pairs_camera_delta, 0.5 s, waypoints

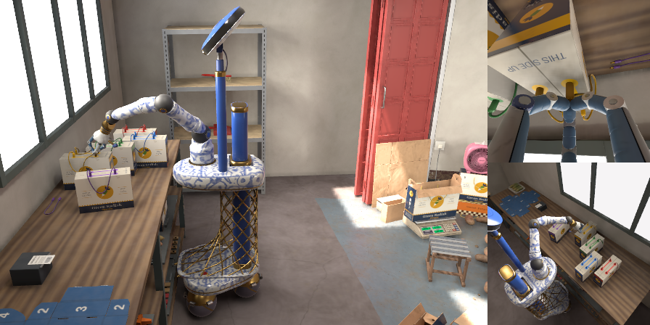R -844 -60 2450, -54 74 40, -58 1 -81, 0, tips 0 -7 132, 7 6 133, -3 3 133. Base. Camera 1039, -1 -93 -36

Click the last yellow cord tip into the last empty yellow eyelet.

position x=+0 y=+0 z=+1 rotation rx=+0.0 ry=-0.5 rz=-0.2 grip=+17 thumb thumb_x=+0 thumb_y=-14 thumb_z=+1 index index_x=+11 index_y=+4 index_z=-1 middle middle_x=-14 middle_y=+7 middle_z=+0
